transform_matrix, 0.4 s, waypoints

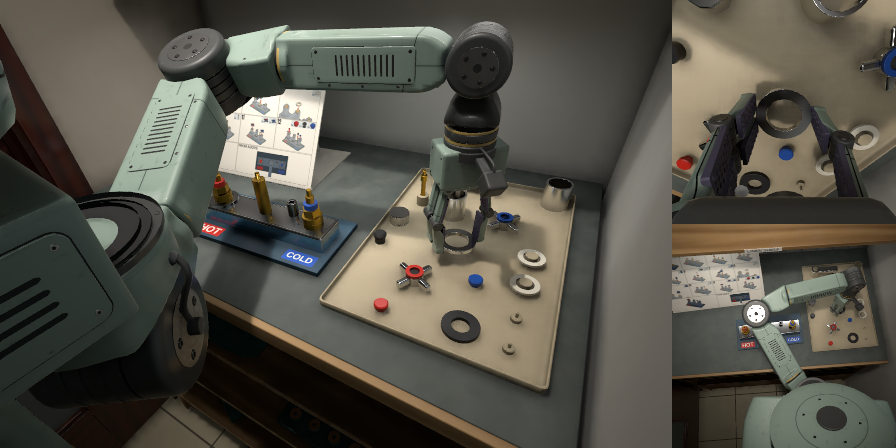R 633 -139 47, 0 0 -100, 70 -71 0, 54. Base. Camera 190 -288 403, 61 53 -59, 61 -79 -9
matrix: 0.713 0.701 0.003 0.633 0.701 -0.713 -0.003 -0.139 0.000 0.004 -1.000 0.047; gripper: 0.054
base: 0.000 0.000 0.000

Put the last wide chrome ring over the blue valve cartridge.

matrix: 0.713 0.701 -0.001 0.574 0.701 -0.713 -0.001 -0.010 -0.002 0.000 -1.000 0.126; gripper: 0.048
